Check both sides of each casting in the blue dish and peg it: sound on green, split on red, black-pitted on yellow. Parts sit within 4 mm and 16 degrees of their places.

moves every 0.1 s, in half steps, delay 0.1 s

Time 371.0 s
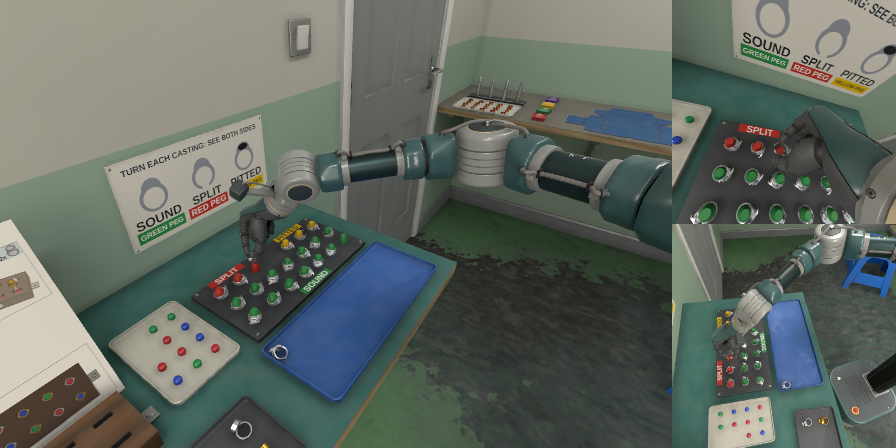C534 R456621404485597482437505578010t515530625i515565626m506544572r490540564l478540558e563561396

R502516505
R503510499503502499500
hold
R501498496
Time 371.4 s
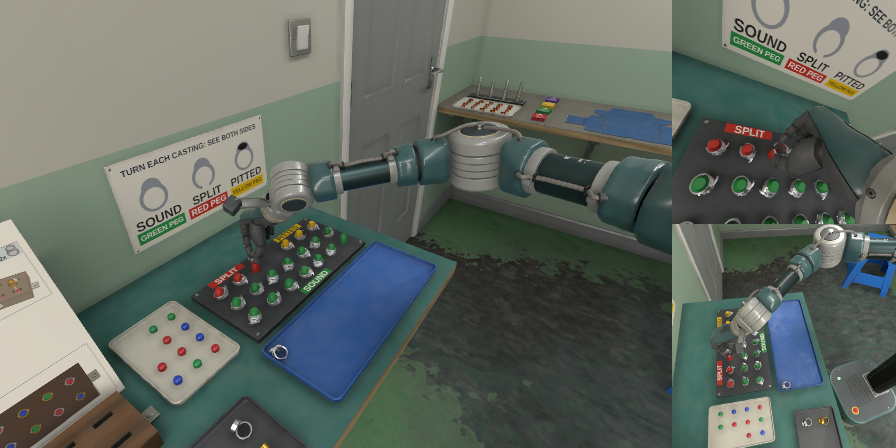C534 R456624407488599491440500580010t515530625i515565626m506544572r490540564l478540558e560562394

hold
hold
R503502497
R505508498
R503516497
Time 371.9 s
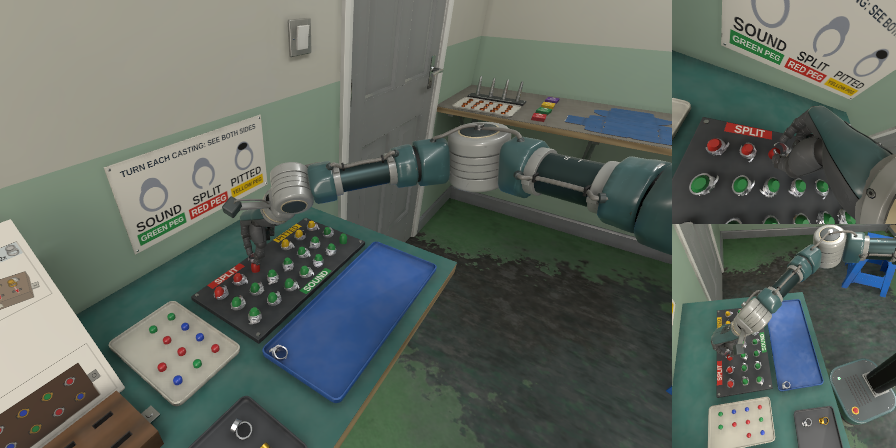C534 R456625407488599491440500580010t515530625i515565626m506544572r490540564l478540558e560562394

R501518496
R501520496
R501518496e493502495
R501514496e493500495
